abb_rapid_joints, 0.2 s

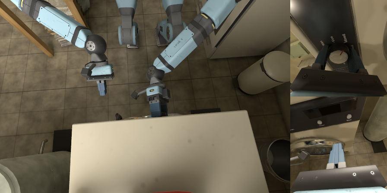R joints 78 45 -93 98 -154 55 -103, 741 -260 787, 82 0 -57, 0 -100 0, 0. L joints 84 -5 -123 53 -3 -61 4, 849 -45 777, 100 0 0, 0 51 -86, 50. Torso joints 112. Camera 938 -111 1363, -27 3 -96, 8 100 0
T_ROB_R: MoveAbsJ [77.7,44.9,-92.8,98.0,-154.4,55.0,-103.3], vmax, fine, tool0;
T_ROB_R: g_MoveTo 0.0;
T_ROB_L: MoveAbsJ [83.6,-4.6,-123.0,53.3,-3.2,-60.7,3.5], vmax, fine, tool0;
T_ROB_L: g_MoveTo 50.2;
Set_torso [111.7];

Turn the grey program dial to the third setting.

T_ROB_R: MoveAbsJ [77.7,44.9,-92.8,98.0,-154.4,55.0,-103.4], vmax, fine, tool0;
T_ROB_L: MoveAbsJ [83.1,-4.6,-122.5,53.1,-4.1,-60.9,1.5], vmax, fine, tool0;
T_ROB_L: g_MoveTo 40.1;
